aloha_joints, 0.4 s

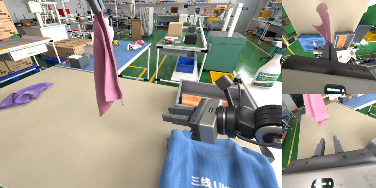R joints 84 45 -92 122 -103 18 7, 407 46 194, 24 90 -36, 97 -26 -1, 27. L joints 146 47 -108 77 -49 102 116, 428 250 446, 19 -28 -94, 96 -15 24, 3. Torso joints 357. Base. Head 20 34. Camera 123 30 448, 77 28 -57, 34 -94 0
[2.545, 0.822, -1.894, 1.350, -0.864, 1.783, 2.018, 0.02, 1.468, 0.781, -1.610, 2.125, -1.805, 0.309, 0.129, 0.25, 0.357, 0.000, 0.000, 0.000, 0.351, 0.601]

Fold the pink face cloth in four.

[2.545, 0.822, -1.894, 1.350, -0.864, 1.783, 2.020, 0.00, 1.336, 0.716, -1.449, 2.209, -2.241, 0.532, 0.557, 0.25, 0.357, 0.000, 0.000, 0.000, 0.351, 0.601]
